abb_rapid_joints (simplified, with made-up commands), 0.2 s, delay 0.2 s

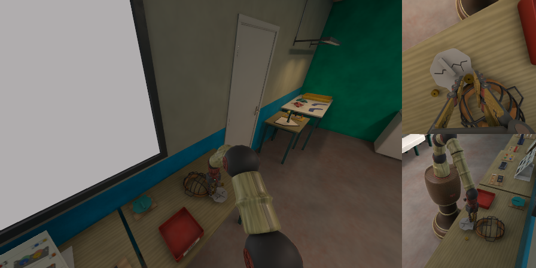R joints 6 27 28 83 0 42 -13, 647 -62 916, -1 0 -100, -13 99 0, 25. Torso joints 255. Base. Camera 67 169 1770, 83 -21 -51, -24 -97 0
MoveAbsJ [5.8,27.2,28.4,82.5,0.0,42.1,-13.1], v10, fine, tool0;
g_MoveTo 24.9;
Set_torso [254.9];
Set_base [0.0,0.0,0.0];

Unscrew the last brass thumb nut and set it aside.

MoveAbsJ [5.8,26.7,28.2,82.7,0.1,42.6,-13.6], v10, fine, tool0;
g_MoveTo 20.3;
